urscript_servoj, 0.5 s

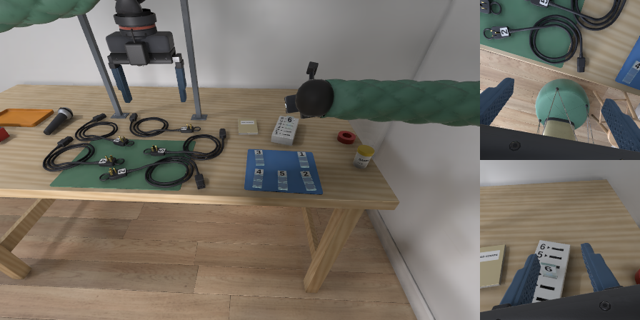R joints 98 52 -100 123 -150 77 78, 816 -220 143, 86 -13 -49, -4 -98 18, 52. L joints 111 49 -88 120 110 -98 72, 620 167 265, 0 0 -100, 0 -100 0, 110. Torso joints 485. Camera 147 -3 474, 77 -2 -64, -3 -100 0
servoj([1.7126, 0.9150, -1.7458, 2.1539, -2.6105, 1.3517, 1.3563]) # right
rq_move(134) # right
servoj([1.9373, 0.8539, -1.5376, 2.0876, 1.9286, -1.7162, 1.2636]) # left
rq_move(0) # left
set_torso([0.485])

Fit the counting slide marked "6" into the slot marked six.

servoj([1.6264, 0.7869, -1.6976, 2.0821, -2.6282, 1.5990, 1.6870]) # right
servoj([1.9386, 0.8546, -1.5364, 2.0883, 1.9305, -1.7171, 1.2643]) # left
set_torso([0.484])
